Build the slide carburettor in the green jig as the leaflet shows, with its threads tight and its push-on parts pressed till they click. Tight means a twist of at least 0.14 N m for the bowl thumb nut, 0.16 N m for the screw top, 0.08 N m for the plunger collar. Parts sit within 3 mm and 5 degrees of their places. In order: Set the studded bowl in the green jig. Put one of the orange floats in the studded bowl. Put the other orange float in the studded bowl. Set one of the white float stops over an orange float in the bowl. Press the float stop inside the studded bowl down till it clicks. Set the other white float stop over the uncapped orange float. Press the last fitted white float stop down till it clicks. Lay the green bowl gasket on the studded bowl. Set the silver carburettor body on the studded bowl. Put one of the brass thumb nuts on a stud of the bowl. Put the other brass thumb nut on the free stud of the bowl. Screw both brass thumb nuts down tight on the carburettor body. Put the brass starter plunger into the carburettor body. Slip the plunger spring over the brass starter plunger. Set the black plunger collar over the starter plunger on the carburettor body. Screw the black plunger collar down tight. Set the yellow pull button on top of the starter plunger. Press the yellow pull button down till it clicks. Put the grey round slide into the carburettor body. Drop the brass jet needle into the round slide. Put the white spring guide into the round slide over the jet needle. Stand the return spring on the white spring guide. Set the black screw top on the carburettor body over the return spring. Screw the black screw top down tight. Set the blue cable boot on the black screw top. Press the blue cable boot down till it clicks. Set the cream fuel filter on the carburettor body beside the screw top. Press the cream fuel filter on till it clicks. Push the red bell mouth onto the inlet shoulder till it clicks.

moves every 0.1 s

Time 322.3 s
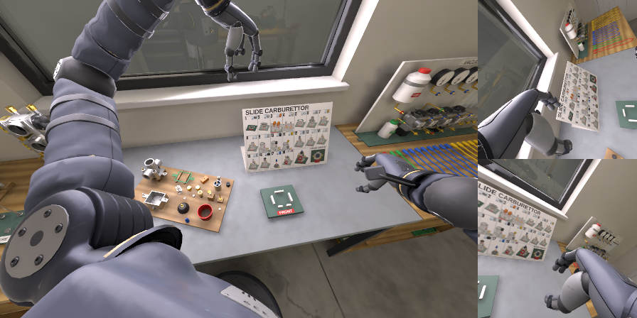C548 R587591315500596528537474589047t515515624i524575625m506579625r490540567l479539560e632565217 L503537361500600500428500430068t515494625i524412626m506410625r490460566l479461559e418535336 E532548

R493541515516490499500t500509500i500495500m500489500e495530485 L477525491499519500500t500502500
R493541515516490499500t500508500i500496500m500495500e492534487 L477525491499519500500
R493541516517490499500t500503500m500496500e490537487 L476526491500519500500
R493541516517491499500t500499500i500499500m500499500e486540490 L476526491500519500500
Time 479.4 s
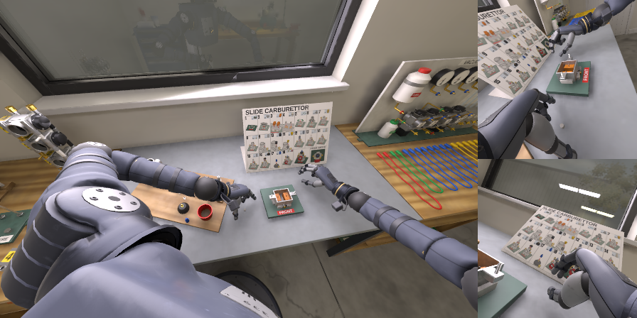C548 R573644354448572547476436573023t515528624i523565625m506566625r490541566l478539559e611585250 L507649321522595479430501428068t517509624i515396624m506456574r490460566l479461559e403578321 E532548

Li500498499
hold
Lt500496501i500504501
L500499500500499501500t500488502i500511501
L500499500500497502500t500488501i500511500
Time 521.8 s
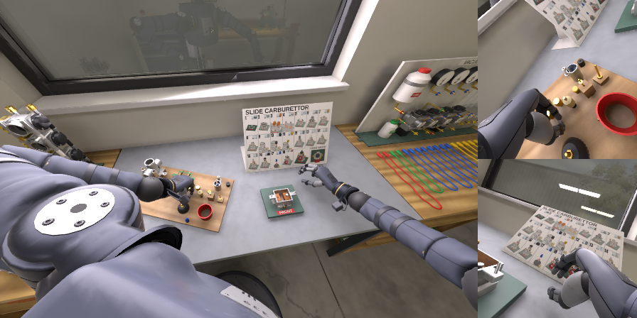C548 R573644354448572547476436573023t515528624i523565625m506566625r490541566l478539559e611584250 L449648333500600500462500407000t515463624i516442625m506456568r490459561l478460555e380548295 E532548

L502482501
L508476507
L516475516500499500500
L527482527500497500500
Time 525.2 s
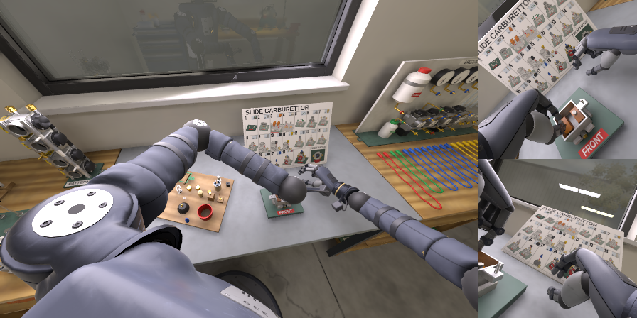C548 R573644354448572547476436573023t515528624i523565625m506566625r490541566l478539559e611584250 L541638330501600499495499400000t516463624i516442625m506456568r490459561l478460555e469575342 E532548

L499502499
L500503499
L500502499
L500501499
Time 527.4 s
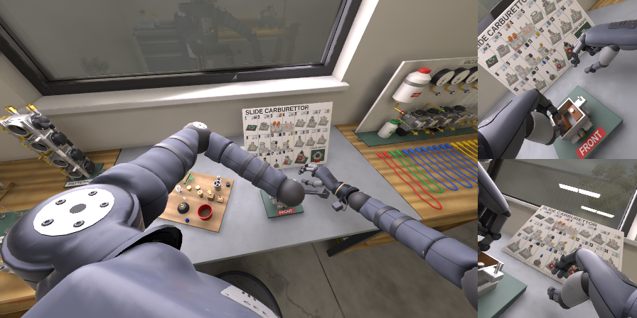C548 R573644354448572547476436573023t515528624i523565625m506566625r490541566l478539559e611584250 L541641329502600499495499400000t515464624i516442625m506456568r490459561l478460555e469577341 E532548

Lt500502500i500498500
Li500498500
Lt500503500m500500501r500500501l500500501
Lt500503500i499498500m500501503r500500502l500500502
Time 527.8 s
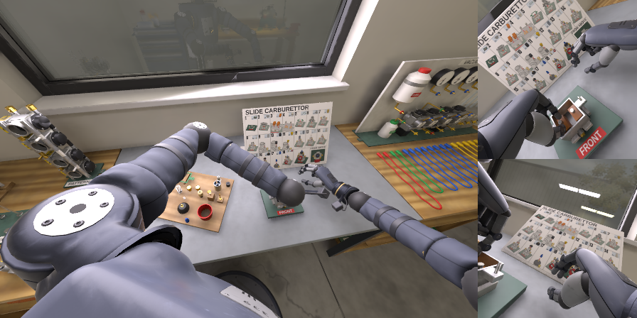C548 R573644354448572547476436573023t515528624i523565625m506566625r490541566l478539559e611584250 L541641329502600499495499400003t515466624i516440625m506456568r490459561l478460555e469577341 E532548

Lm500501504r500501503
L500498500t500502500i499498500r500501503l500500502
L500495500i500498501m500500502r500501503e503494501
L500492500m500499502
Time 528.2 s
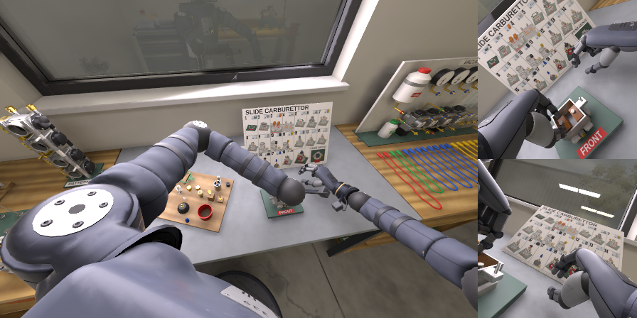C548 R573644354448572547476436573023t515528624i523565625m506566625r490541566l478539559e611584250 L541640329501600499495499400006t515469624i515438625m506457572r490460565l478460557e469576342 E532548

L500490499l500500501
L499491500l501501502
Lm500500501
L500499500
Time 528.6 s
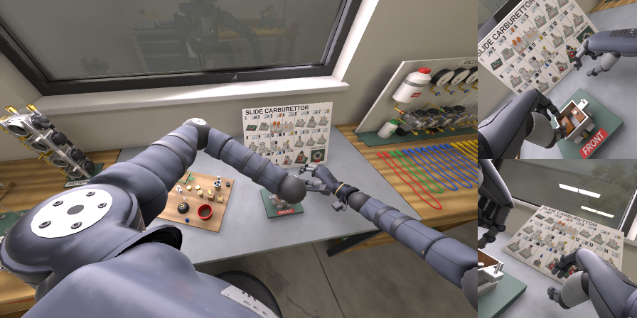C548 R573644354448572547476436573023t515528624i523565625m506566625r490541566l478539559e611584250 L541637329502600499495499400007t515469624i516437626m506456574r490460566l479461559e469574342 E532548

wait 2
Lt500502501i499498500
Lt500510503i499488502
Lt500525503i499472502
Lt500536499i500464498
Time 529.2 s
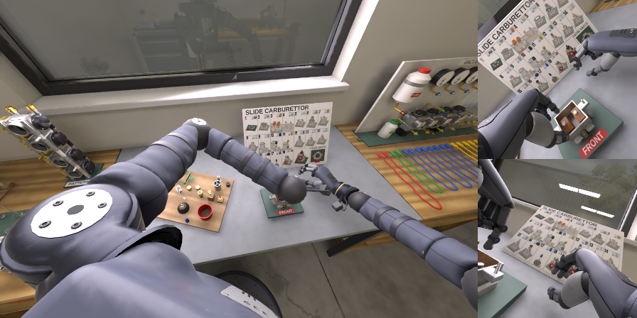C548 R573644354448572547476436573023t515528624i523565625m506566625r490541566l478539559e611584250 L541637329502600499495499400024t515479627i514424628m506456574r490460566l479461560e469574342 E532548

Lt501533496i501470496
hold
Lt500509498
hold
hold
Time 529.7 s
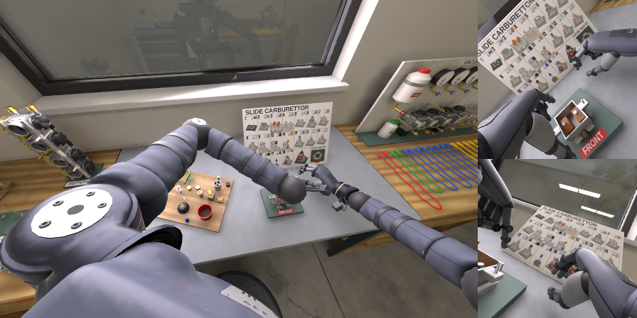C548 R573644354448572547476436573023t515528624i523565625m506566625r490541566l478539559e611584250 L541637329502600499495499400072t515512623i515395624m506456574r490460566l479461559e469574342 E532548

hold
L500500500501500500500t500492501i499513501
L500501500t500486501i499517499
L500502500t500485499i500515496
Lt500488495i501513486
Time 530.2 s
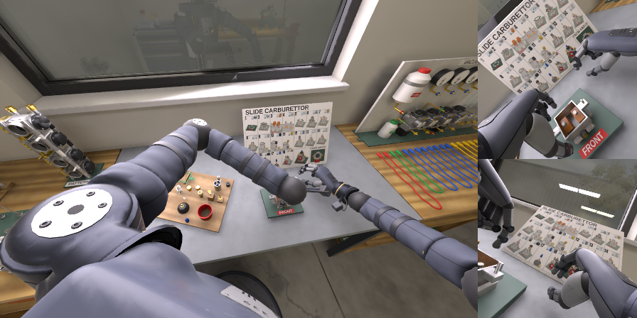C548 R573644354448572547476436573023t515528624i523565625m506566625r490541566l478539559e611584250 L541638329502600500495500400048t515497624i515413622m506456574r490460566l479461560e469575342 E532548

L499501500501500500500t500489488i501512485
L499502500t501489484i501511488
Lt501490487i501510495
L500501500501500501500t501488493i501509499
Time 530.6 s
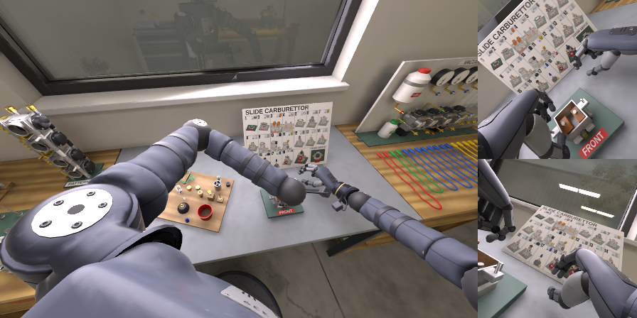C548 R573644354448572547476436573023t515528624i523565625m506566625r490541566l478539559e611584250 L541638329501600501495501400026t516483608i517428608m506456574r490460566l479461560e469575342 E532548

L499501500t501490498i502512500
L499502501t501489499i501505500
Li501505500
L500501500501500500500t500495500
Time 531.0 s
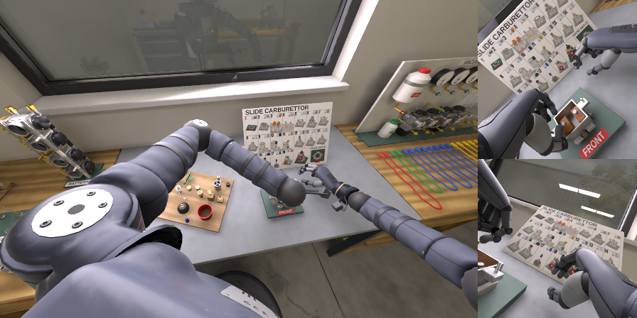C548 R573644354448572547476436573023t515528624i523565625m506566625r490541566l478539559e611584250 L541639330501600502495502400010t517471606i518436608m506456574r490460566l479461560e470575342 E532548

L500501500t500499500i500503499
L499502500501500500500t501493496i502513494m500500498r500499498l500500498
Lt501498500i500501500m500501500r500500501l500501500
L499501500t501491496i501508496m500500499r500500499l500500499
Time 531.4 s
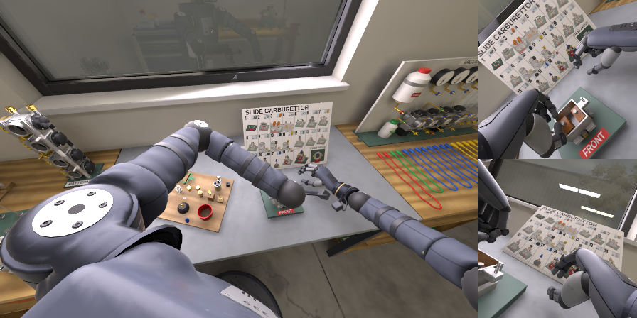C548 R573644354448572547476436573023t515528624i523565625m506566625r490541566l478539559e611584250 L540639330501600503495503400001t518467604i519444605m506457573r490460565l479461558e470576342 E532548

L500501500501500500500t500502502i499494503m500500501r500500501l500500501
L500502500
L500502500
hold
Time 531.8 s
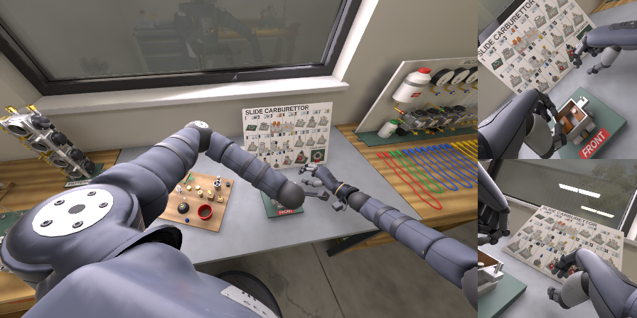C548 R573644354448572547476436573023t515528624i523565625m506566625r490541566l478539559e611584250 L540640330501600504495504400005t518468606i518439608m506457574r490460566l479461559e470576341 E532548

L499501501501500500500
L499501501
L500502500
L500503499
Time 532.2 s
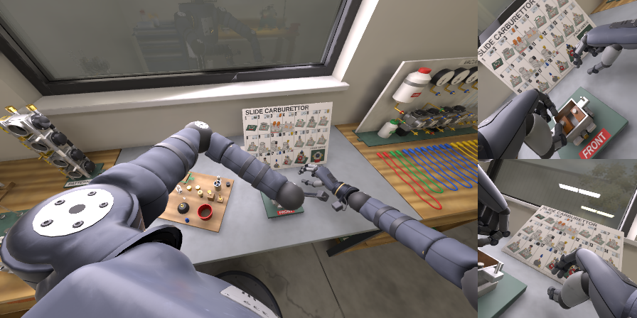C548 R573644354448572547476436573023t515528624i523565625m506566625r490541566l478539559e611584250 L540641330501600505495505400006t518468606i518438608m506457574r490460566l479461559e470576341 E532548

L500504499
L500504500
hold
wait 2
Lt499495500i500505500
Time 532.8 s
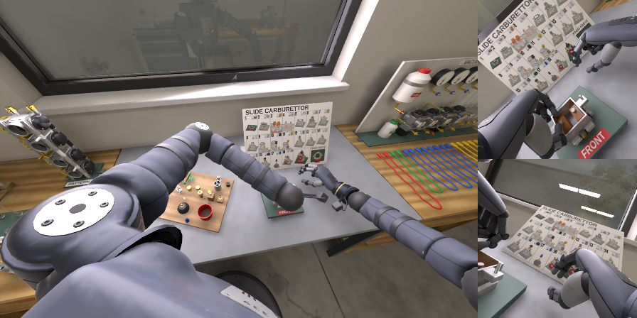C548 R573644354448572547476436573023t515528624i523565625m506566625r490541566l478539559e611584250 L540642330500600505495505400006t518468606i518438608m506457574r490460566l479461559e470577341 E532548

hold
Lt500496500
Lt500498500i500505500
Li500505500
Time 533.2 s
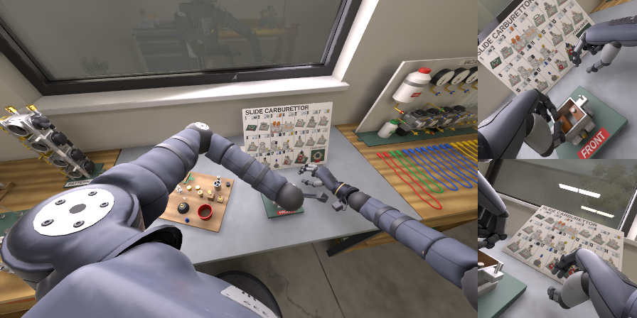C548 R573644354448572547476436573023t515528624i523565625m506566625r490541566l478539559e611584250 L540642330501600505495505400000t517464606i518444608m506457574r490460566l479461559e470577341 E532548

Lt500499500i501505500
Lt500498500
Lt500496500i500502500
Lt500496500
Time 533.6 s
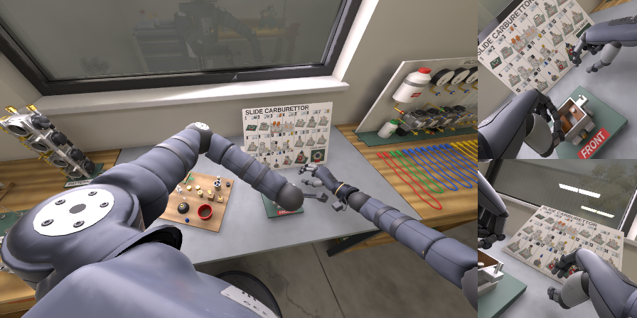C548 R573644354448572547476436573023t515528624i523565625m506566625r490541566l478539559e611584250 L540642330501600505495505400000t517462607i519448608m506457574r490460566l479461559e470577341 E532548

Lt500495500
Lt501499498i501503498
Lt501498498i501504498m500500498r500500498l500500498
Lm500500497r500500497
L500501500m500500497l501500497
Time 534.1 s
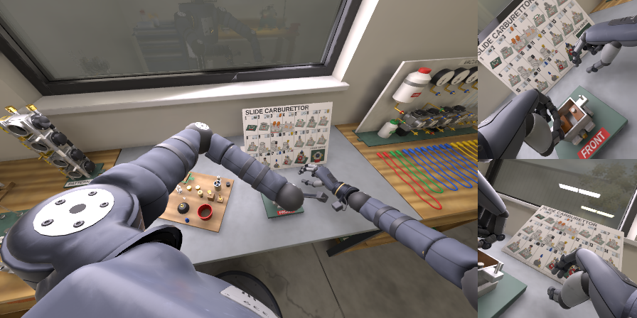C548 R573644354448572547476436573023t515528624i523565625m506566625r490541566l478539559e611584250 L540642330501600505495505400000t518460606i520449608m506457573r490460565l478461558e470577341 E532548

L500503500m500500497r500500497
L500505500m500500497r500499498l500499498
L500505499
L500504499
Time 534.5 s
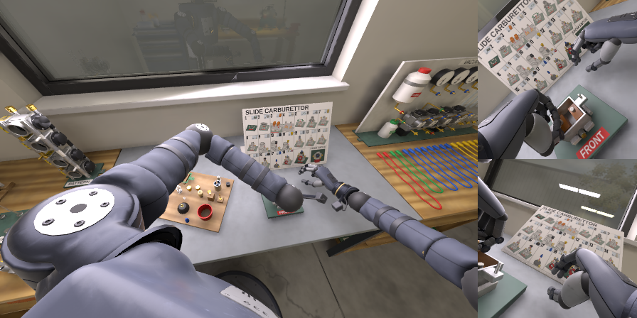C548 R573644354448572547476436573023t515528624i523565625m506566625r490541566l478539559e611584250 L540644330501600505495505400000t518460606i520449608m507456569r490459561l479460555e470578341 E532548

L500505500t500497498i500503498
L499507500t501494497i501505497m500500499r499500498l500500499
L499508500i501506497m500500497r499500497l500499498
L499510500
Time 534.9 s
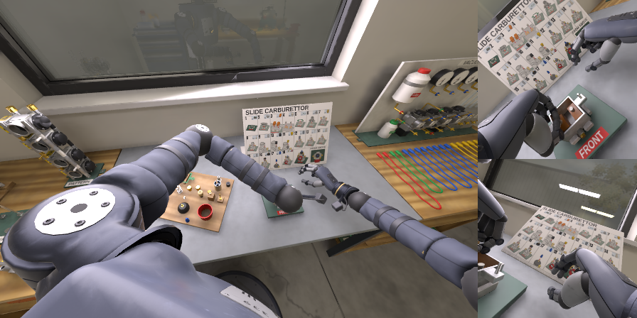C548 R573644354448572547476436573023t515528624i523565625m506566625r490541566l478539559e611585250 L541644330501600505495505400000t517460605i520449606m507456568r490459560l478460555e470579341 E532548

L499512500t501494498m500500497r500499497l501499498
L499513500m500499497l500499498e502502499
L499515500
L499516500r500499499l500500499
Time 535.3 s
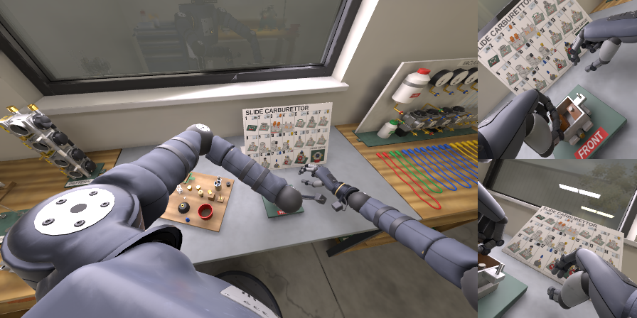C548 R573644355449572547476436573023t515528624i523565625m506566625r490541566l478539559e611585251 L541645331502600506495506400000t517460604i520449606m507456564r490458557l478458552e471578341 E532548

hold
L499513500
L498507500
L499502500
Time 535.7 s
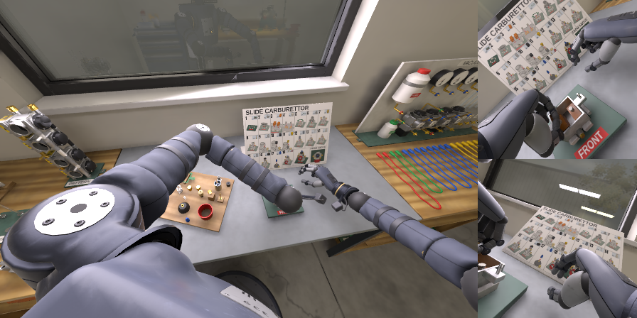C548 R573644355448572547476436573023t515528624i523565625m506566625r490541566l478539559e611585250 L541645331502600505495505400000t517460604i520449606m507455563r490457557l478458551e471578341 E532548

L499498500
L499494500r500499499
L499491500
L500492500m500499499l500500499
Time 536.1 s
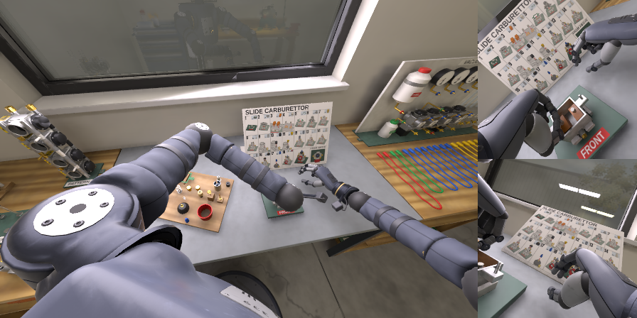C548 R573644354448572547476436573023t515528624i523565625m506566625r490541566l478539559e611584250 L540642330501600505495505400000t517460606i519450607m507455563r490457556l478458551e470577341 E532548

L500496499
hold
L500500500
hold
Lt501496498i501504498m500500499r500500499
R500500499 L500499500t500499499i500501499m500501500r499500500
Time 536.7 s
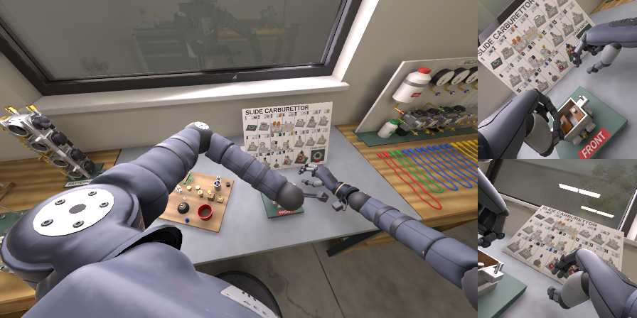C548 R573644354448572547476436573023t515528624i523565625m506566625r490541566l478539559e611584250 L540641330501600505495505400000t517460606i520450607m507454562r490457556l478458550e470577341 E532548

R501499495501503500500 L500492500t500502500i499496500m500501503r500501502l501500501
R503498490501507499500 L498483501t500508501i498489501m500501506r500502504l501502505
R504496484501510498500 L489478503t500512501i498485500m500501510r500501506l501501506e489486506
R504494480502512498500 L479479505i498487500m500501505r500501505l501502507e479483508
